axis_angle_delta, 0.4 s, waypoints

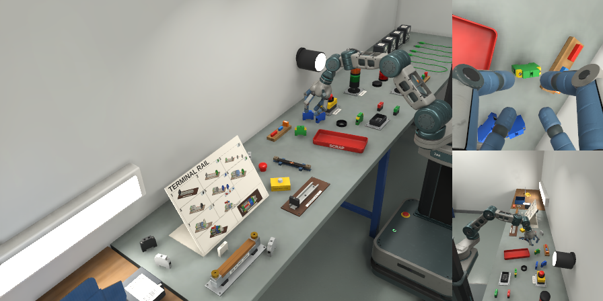R 234 -608 964, 19 -32 -93, -25 -93 27, 50, tips 0 -35 158, 34 0 157, 0 34 157, -34 0 157. Base. Camera 1855 360 2015, -59 -58 -56, -65 75 -9

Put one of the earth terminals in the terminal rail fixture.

position: 0.6 -4.0 -9.4; rotation: 0.15 -0.46 -0.88 0.7; gripper: 5.0; thumb: 0.0 0.0 0.0; index: 0.0 0.0 0.0; middle: 0.0 0.0 0.0; ring: 0.0 0.0 0.0
base: 0.0 0.0 0.0
